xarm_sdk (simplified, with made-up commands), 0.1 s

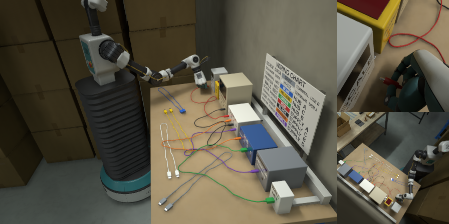R 594 -342 877, 43 9 -90, -46 -83 -31, 1, tips 18 34 106, 18 57 108, 6 45 63, -10 43 56, -22 42 51. Base. Camera -423 -1504 1658, 42 73 -53, 83 -55 -10
arm.set_servo_cartesian([594.3, -342.4, 876.6, -161.2, -18.2, -35.0])
arm.set_gripper_position(12)
arm.move_thumb(18.4, 34.4, 106.1)
arm.move_index(18.5, 56.8, 107.8)
arm.move_middle(6.3, 44.7, 62.8)
arm.move_ring(-10.4, 43.0, 55.6)
arm.move_little(-21.9, 41.6, 51.1)
base.move(0.0, 0.0, 0.0)

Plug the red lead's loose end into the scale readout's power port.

arm.set_servo_cartesian([608.2, -349.9, 869.5, -161.0, -18.6, -34.9])
arm.set_gripper_position(0)
arm.move_thumb(19.4, 43.4, 102.1)
arm.move_index(20.5, 47.7, 102.8)
arm.move_middle(6.3, 44.7, 63.1)
arm.move_ring(-10.6, 42.7, 55.6)
arm.move_little(-21.3, 41.4, 51.2)
base.move(-0.1, -0.2, 0.0)
